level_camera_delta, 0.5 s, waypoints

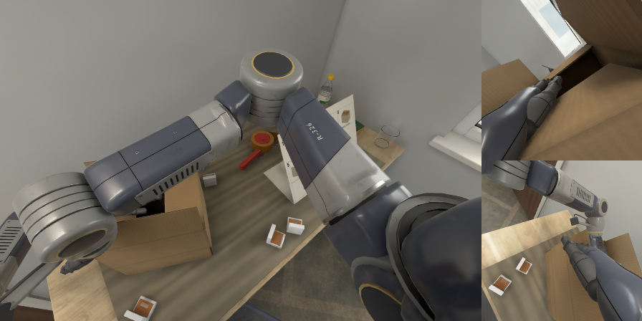R -225 434 104, 27 96 -12, -87 29 40, 28, tips 56 104 74, 26 140 101, 5 153 102, -16 144 99, -40 123 85. L -308 605 300, 43 89 16, -83 46 -30, 30, tips 55 -103 75, 26 -144 97, 4 -153 102, -18 -145 97, -40 -123 85. Base. Head -20 50. Camera 780, 0 77 64, 100 0 0

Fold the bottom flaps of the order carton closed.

R485545550500500500499t499500500i500503496m500500500r497501497l500500499 L501507500500501500499t501500500i500500500m501502502r500500500l500500501 B500500500 E499500
